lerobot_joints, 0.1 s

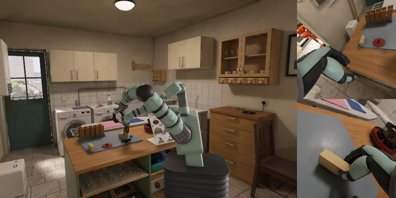R joints 104 56 -113 69 112 -89 163, 635 -368 920, 22 11 -97, -10 -99 -14, 22, tips 13 23 104, 17 57 105, 4 58 105. L joints 151 59 -118 106 127 -63 99, 498 74 1169, -7 -27 -96, -98 -15 12, 30, tips 12 -18 104, 18 -60 105, 3 -61 105. Torso joints 221. Base. Camera 11 1217 1474, 23 -96 -12, -97 -23 -1
{"right_j1.pos": 103.7, "right_j2.pos": 55.7, "right_j3.pos": -113.2, "right_j4.pos": 69.0, "right_j5.pos": 111.8, "right_j6.pos": -88.6, "right_j7.pos": 162.7, "right_grip.pos": 27, "right_thumb_x.pos": 12.8, "right_thumb_y.pos": 23.3, "right_thumb_z.pos": 103.8, "right_index_x.pos": 17.2, "right_index_y.pos": 57.1, "right_index_z.pos": 105.2, "right_middle_x.pos": 3.8, "right_middle_y.pos": 58.0, "right_middle_z.pos": 104.9, "left_j1.pos": 151.0, "left_j2.pos": 59.3, "left_j3.pos": -118.2, "left_j4.pos": 106.3, "left_j5.pos": 127.1, "left_j6.pos": -63.0, "left_j7.pos": 99.4, "left_grip.pos": 37, "left_thumb_x.pos": 12.2, "left_thumb_y.pos": -18.3, "left_thumb_z.pos": 104.1, "left_index_x.pos": 17.8, "left_index_y.pos": -60.3, "left_index_z.pos": 105.3, "left_middle_x.pos": 3.3, "left_middle_y.pos": -60.9, "left_middle_z.pos": 105.1, "t1.pos": 221.3, "forward.pos": 0.0, "left.pos": 0.0, "turn_left.pos": 0.0}

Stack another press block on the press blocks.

{"right_j1.pos": 107.6, "right_j2.pos": 57.6, "right_j3.pos": -112.6, "right_j4.pos": 69.9, "right_j5.pos": 115.1, "right_j6.pos": -93.2, "right_j7.pos": 162.2, "right_grip.pos": 8, "right_thumb_x.pos": 14.0, "right_thumb_y.pos": 37.1, "right_thumb_z.pos": 99.8, "right_index_x.pos": 16.9, "right_index_y.pos": 46.4, "right_index_z.pos": 102.1, "right_middle_x.pos": 3.9, "right_middle_y.pos": 52.5, "right_middle_z.pos": 103.1, "left_j1.pos": 151.1, "left_j2.pos": 59.3, "left_j3.pos": -118.3, "left_j4.pos": 106.4, "left_j5.pos": 127.0, "left_j6.pos": -63.0, "left_j7.pos": 99.5, "left_grip.pos": 37, "left_thumb_x.pos": 12.3, "left_thumb_y.pos": -18.9, "left_thumb_z.pos": 104.1, "left_index_x.pos": 17.8, "left_index_y.pos": -59.9, "left_index_z.pos": 105.3, "left_middle_x.pos": 3.4, "left_middle_y.pos": -60.9, "left_middle_z.pos": 105.1, "t1.pos": 221.4, "forward.pos": 0.0, "left.pos": 0.0, "turn_left.pos": 0.0}
